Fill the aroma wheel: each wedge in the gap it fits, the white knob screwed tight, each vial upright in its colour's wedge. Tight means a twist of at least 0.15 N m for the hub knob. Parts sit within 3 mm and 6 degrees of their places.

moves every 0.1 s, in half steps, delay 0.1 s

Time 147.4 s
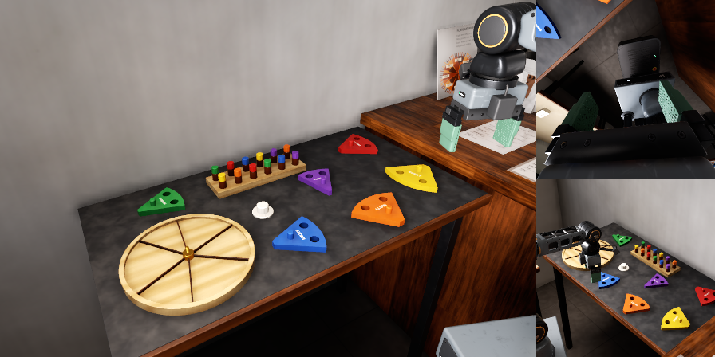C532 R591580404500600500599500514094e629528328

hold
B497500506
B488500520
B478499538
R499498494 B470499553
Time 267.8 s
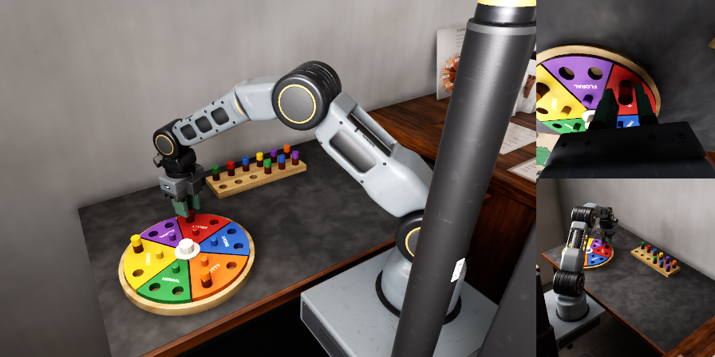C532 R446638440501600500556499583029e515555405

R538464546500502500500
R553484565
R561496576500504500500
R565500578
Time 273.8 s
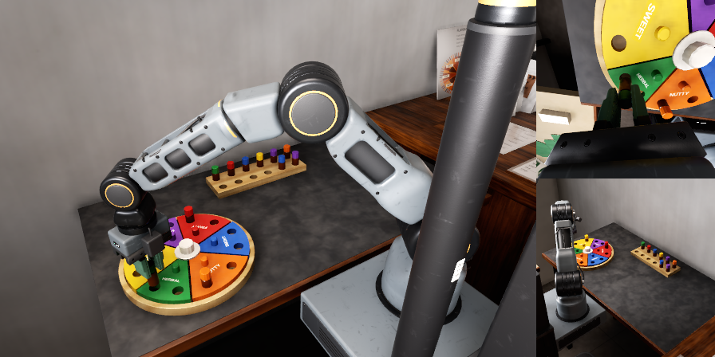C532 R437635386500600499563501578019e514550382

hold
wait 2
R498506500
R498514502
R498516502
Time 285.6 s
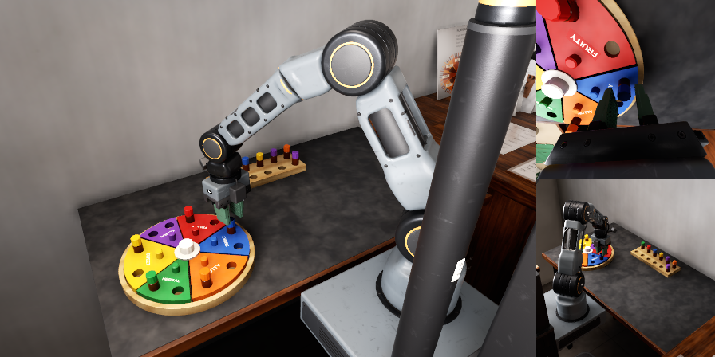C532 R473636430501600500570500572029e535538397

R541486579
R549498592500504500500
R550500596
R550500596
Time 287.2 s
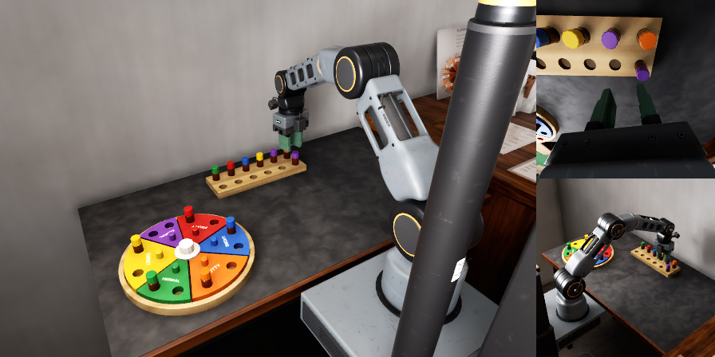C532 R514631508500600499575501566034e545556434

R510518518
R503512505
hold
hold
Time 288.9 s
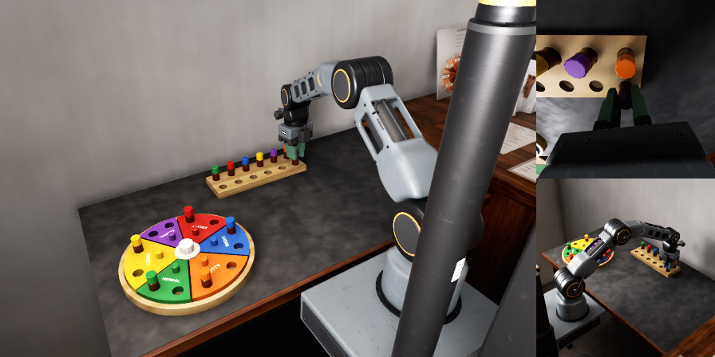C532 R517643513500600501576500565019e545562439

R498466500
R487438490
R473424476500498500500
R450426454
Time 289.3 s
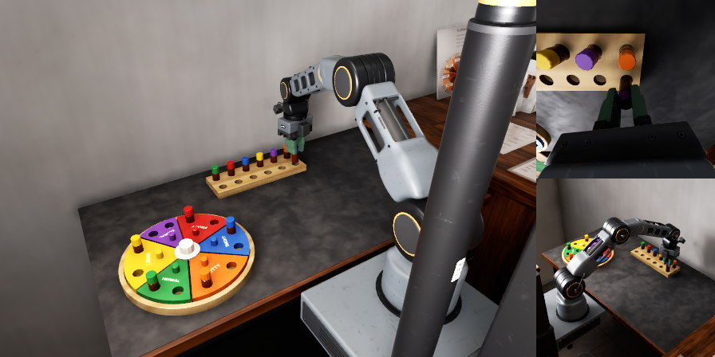C532 R516636512500600501576500565019e546559437

R431444437498496500500
R420468427498494500500
R416490423
R414498423500496500500
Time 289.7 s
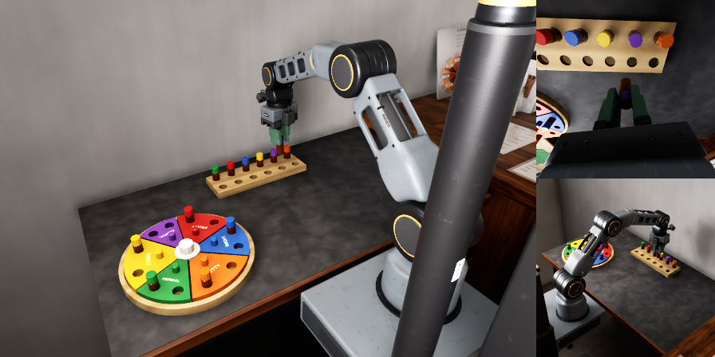C532 R502624500500600501574500567019e542551428

R414500423500494500500
R416500423
R416500423498496502500
R414500423500494502500
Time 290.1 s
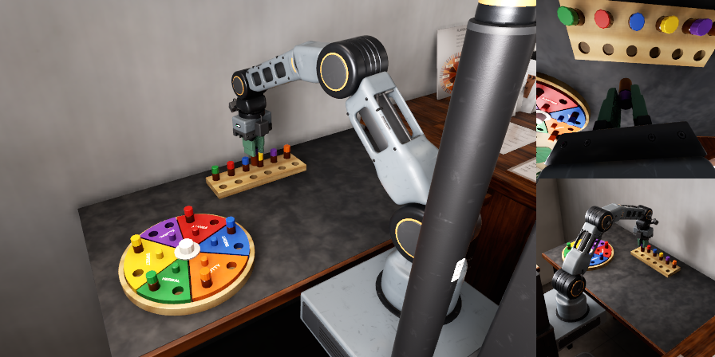C532 R484624483500600501572499570019e535549420

R414500423500494500500
R416500423500496500500
R416500423498496500500
R416500423498496500500
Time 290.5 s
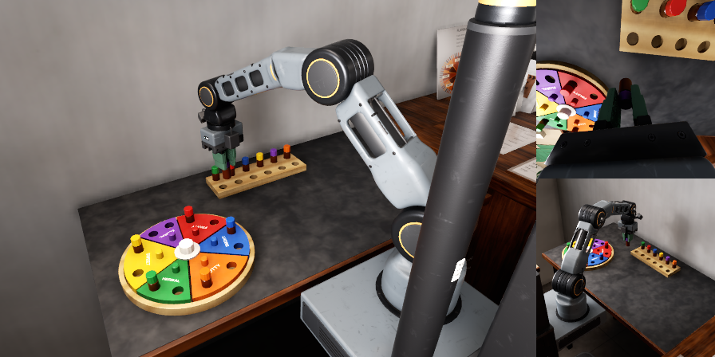C532 R466624466500600501569499572019e528549413

R414500423500494500500
R414500423500494502500
R416500423500496502500
R416506425500496500500
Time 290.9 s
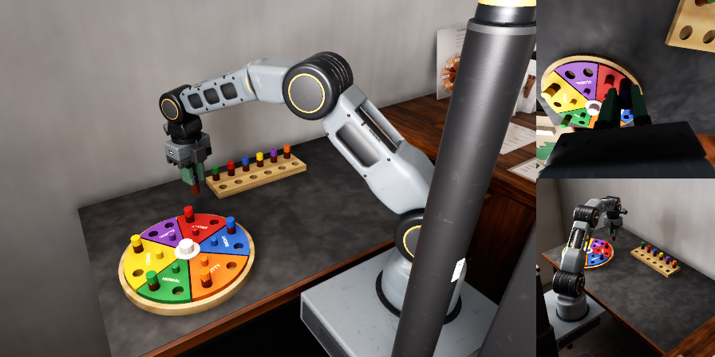C532 R447624449500600501566499575019e518553407

R416516425500496500500
R427538433500496500500
R441552447500496502500
R464550468
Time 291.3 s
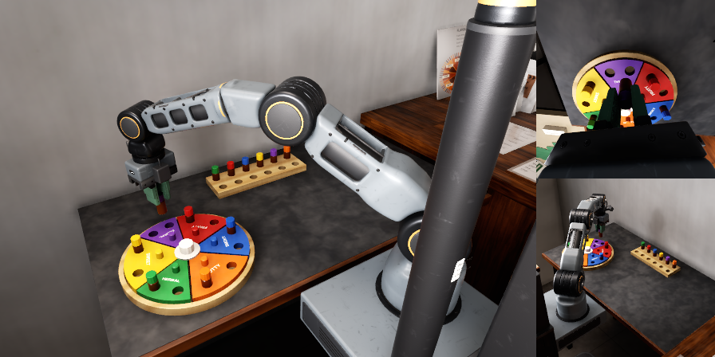C532 R430627432501600501564499577019e508563402

R484536487
R497518495
hold
hold
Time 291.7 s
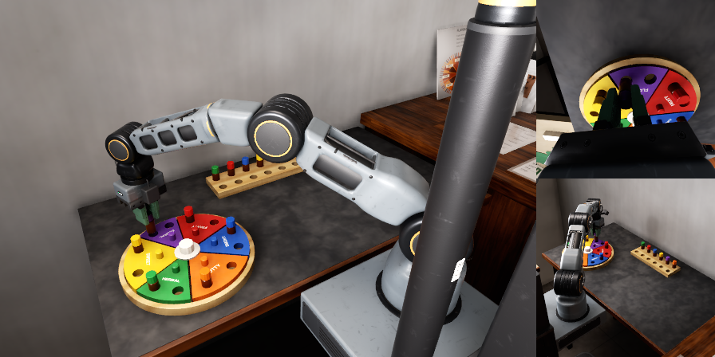C532 R425636428500600501563500577019e504568401

hold
hold
hold
R502506502
R504512503500500498500
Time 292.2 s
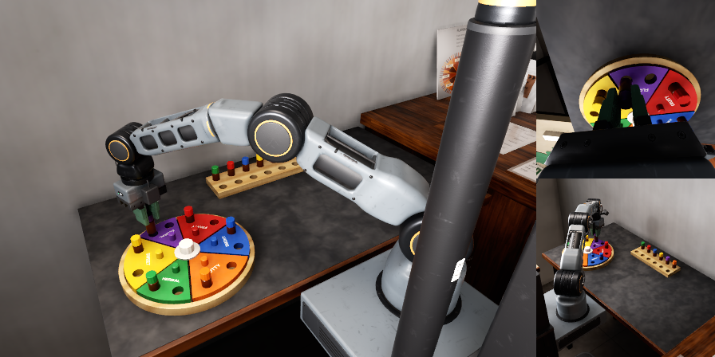C532 R425636428500600501563500577019e504568401

R502516502
R500516500
R500516500
R502520502
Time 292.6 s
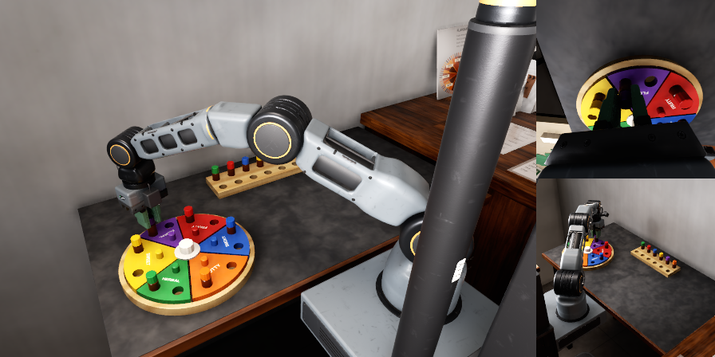C532 R425639428501600501563499577019e503569401

R500514502
R500510502
hold
hold
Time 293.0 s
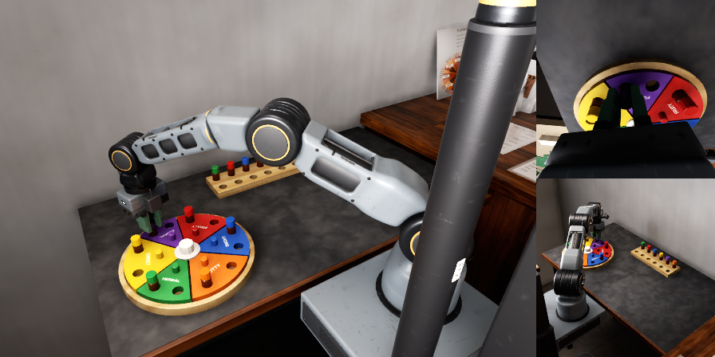C532 R425641428501600500563499577019e503570401

R500502500500500500514
R500502500500500500510
hold
hold
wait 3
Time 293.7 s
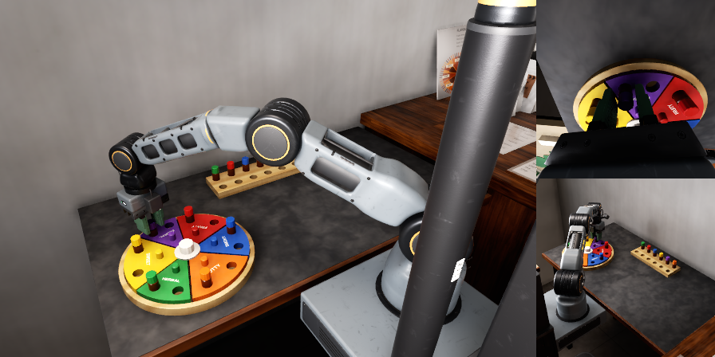C532 R425642428501600500563499577029e503570401

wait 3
R500484502
R501468504
R508452513
R516448531500502502505
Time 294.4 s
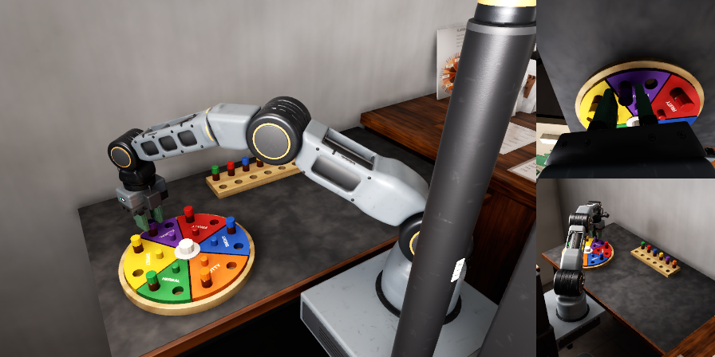C532 R425638429500600500563499577029e503569401

R528462557502502502500
R539484581502504502500
R545498594502504502500
R548500598502504502500
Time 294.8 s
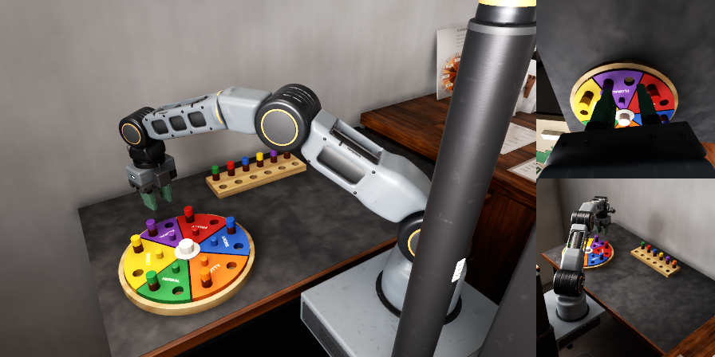C532 R431631440499600501565500576034e508565406

R550500598502506502500
R548500600502506502500
R548500600502504502500
R548500598504504503500
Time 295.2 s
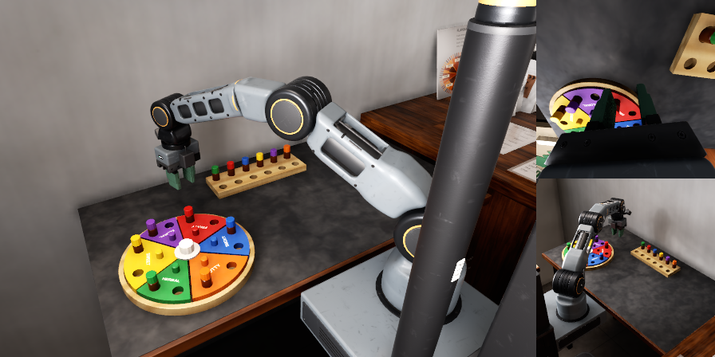C532 R441631461497600502568500574034e513565415

R548500598504506503500
R548502596502506502500
R542508585502504500500
R532514569502504500500
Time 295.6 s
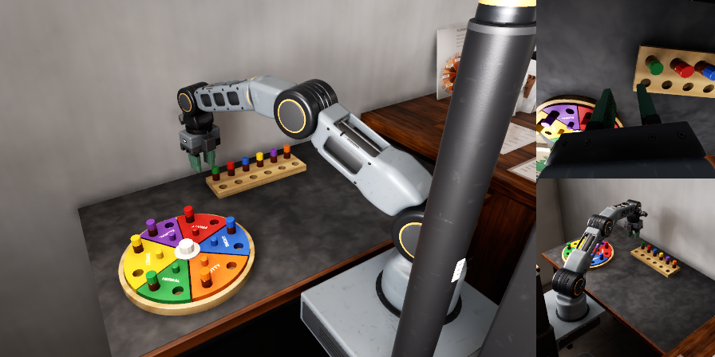C532 R452631483495600504570501571034e517570425

R520518541
R509518520
R503510505502500500500
hold
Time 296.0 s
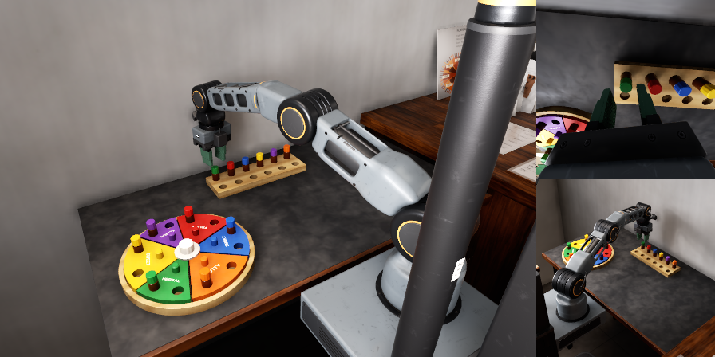C532 R457634493495600504571500570034e518576431

hold
hold
hold
R500516500
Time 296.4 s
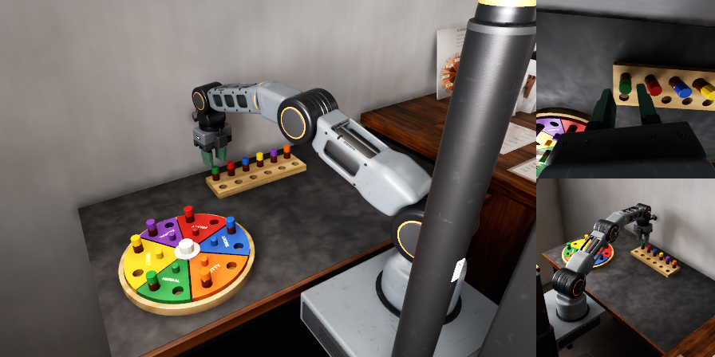C532 R457635493495600505571500570034e518576430

R500532500
R500538502
R500532500502500502466
R500520500
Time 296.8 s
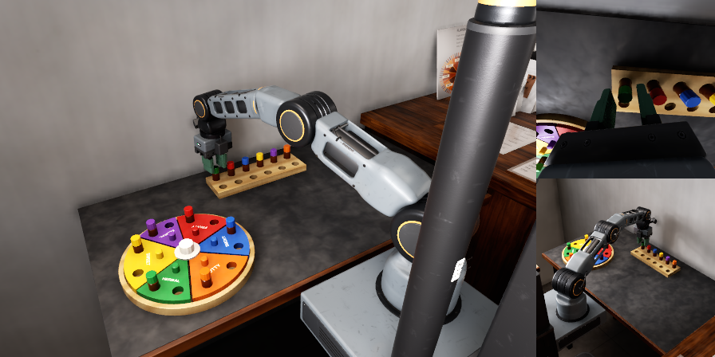C532 R456641493495600505571500570034e517577431

R500508500500500500500
hold
hold
hold
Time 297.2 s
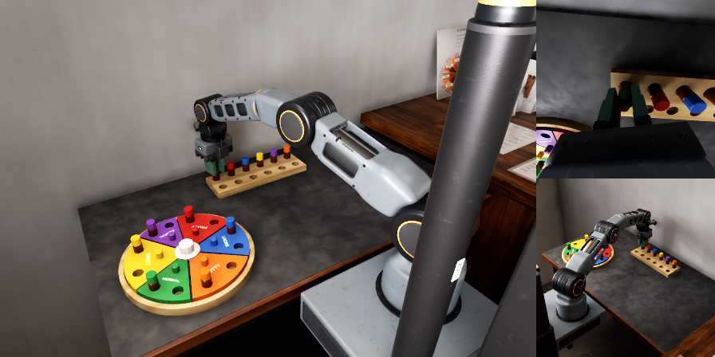C532 R456643493495600505571500570020e517578431

hold
R500486500
R498468498
R498444484500498500500
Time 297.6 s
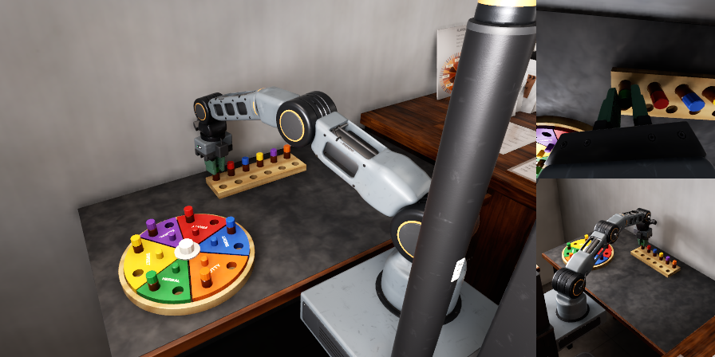C532 R456641493495600505571500570019e517577431

R497432465500494500500
R496446435500488500500
R493470408500484500500
R494488394500480500500
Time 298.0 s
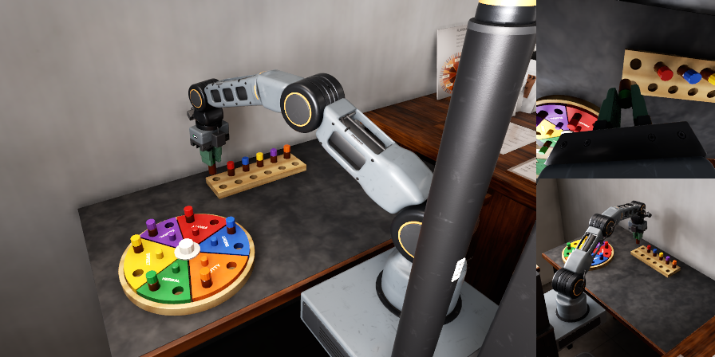C532 R456629483494600505567500574019e519567425

R494496390498480500500
R492500388498480500500
R491498385498478498500
R493498386498478498500
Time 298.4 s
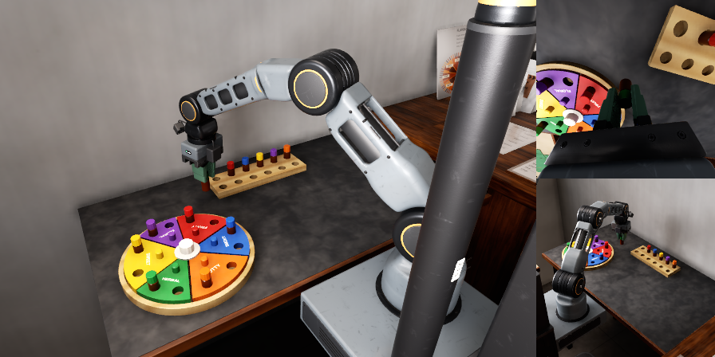C532 R454629459493600504555500584019e523552412

R492500388498480500500
R492500390500480500500
R492500390500480500500
R492500388498480500500
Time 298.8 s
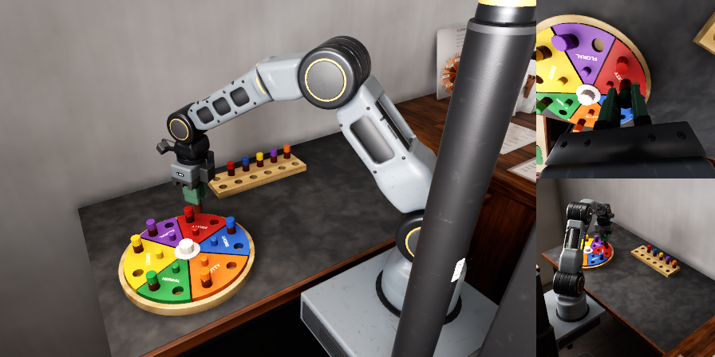C532 R452629434493600504541499591019e525545401

R492498388498480500500
R492498388498480500500
R492500390498478500500
R490500389500478500500
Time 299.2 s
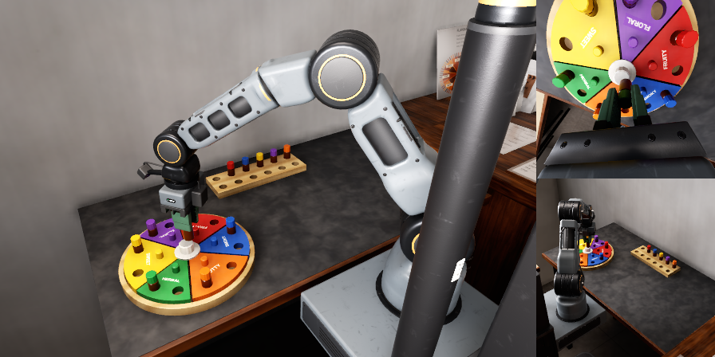C532 R451629410493600502527500596019e527541391

R492504392500480500500
R494516404498482500500
R495528422498486500500
R497532453498492500500
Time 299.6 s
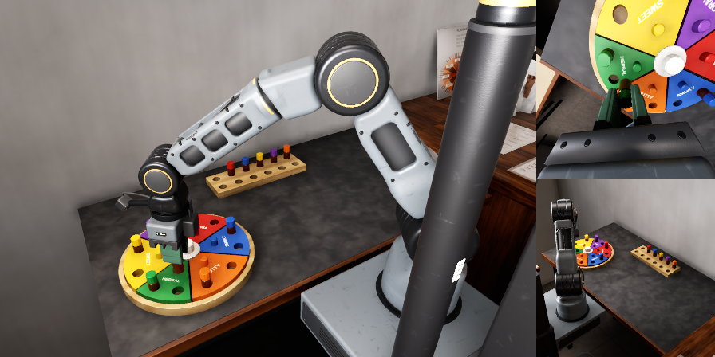C532 R450631388493600501512500599019e527540383

R499528480
R499516494
hold
hold
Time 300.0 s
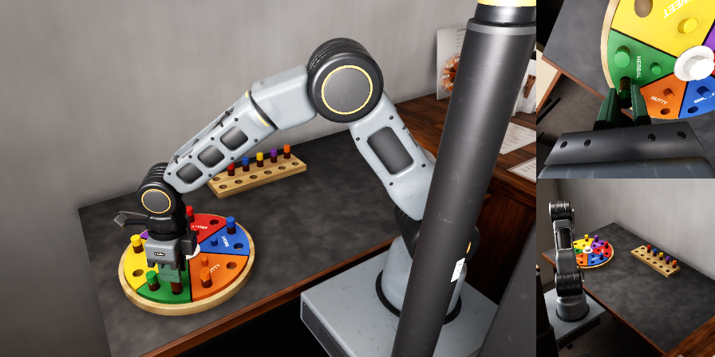C532 R449636383493600500510501599019e524542380

hold
hold
R500504502502500500500
R500510502504500501500
R500514500
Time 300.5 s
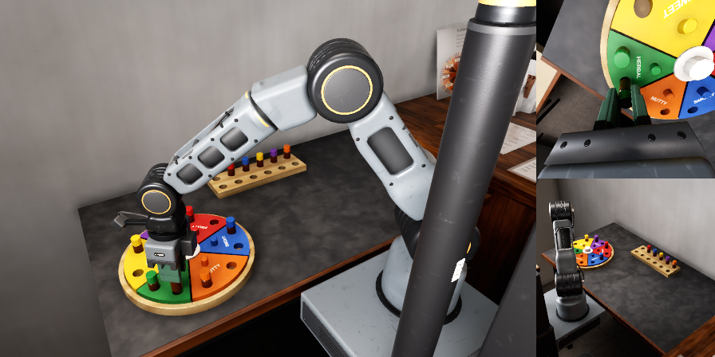C532 R449636383493600501510500599019e524542380

R500514500
R500516502
R500518502
R500514502
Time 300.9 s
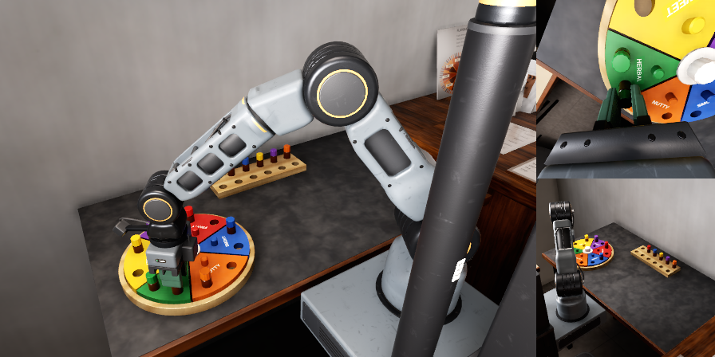C532 R449640383493600502510499599019e523543380

R500510502
hold
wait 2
R500500500500500500515
R500500500500500500510
